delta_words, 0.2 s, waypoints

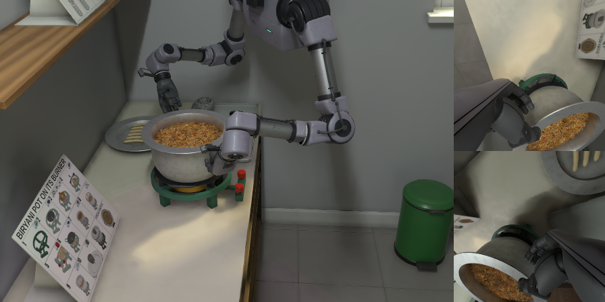R -238 862 1784, 40 10 -91, -4 100 9, 34, tips 15 22 124, 23 71 126, 5 72 126, -11 40 65, -27 38 59. L -89 863 1449, -40 9 91, -4 -100 9, 34, tips 15 -23 124, 23 -71 126, 5 -72 126, -11 -40 66, -27 -38 59. Base. Camera 1122, -2 51 86, 100 4 0

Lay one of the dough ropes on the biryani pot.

R left 4 up 17 away 10 tipaway 0 close 1t500500500i500498500m500498500r500500500l500500500 L right 3 up 20 near 9 tipnear 1 tipleft 1 open 1t500500500i500500500m500500500r500500500l500500500 B500500500
